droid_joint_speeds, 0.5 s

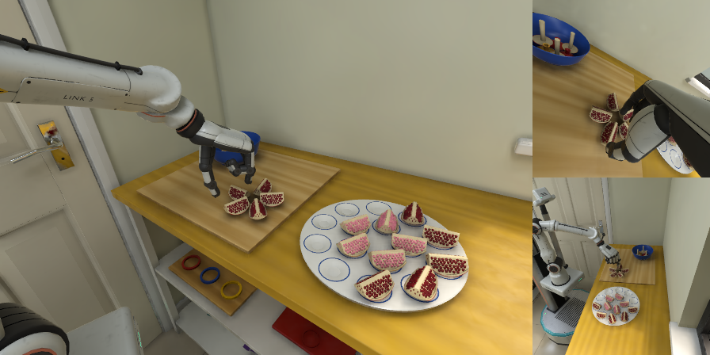R joints -34 -11 121 -40 47 35, 501 236 96, 0 1 -100, 100 5 0, 48, tips 21 18 177, 21 113 178, 9 62 105, -15 57 94, -30 55 84. Torso joints 333. Base. Camera 282 -365 452, 41 77 -48, 86 -51 -9

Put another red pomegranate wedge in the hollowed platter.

[0.03, -0.03, 0.05, 0.02, -0.02, -0.01, 0.65, 0.000, 0.000, 0.000, 0.000, 0.000, 0.000, -0.002, 0.000, 0.000, 0.000, 0.000, 0.000, 0.000, 0.000, 0.000, 0.000, 0.000, 0.000, 0.000]
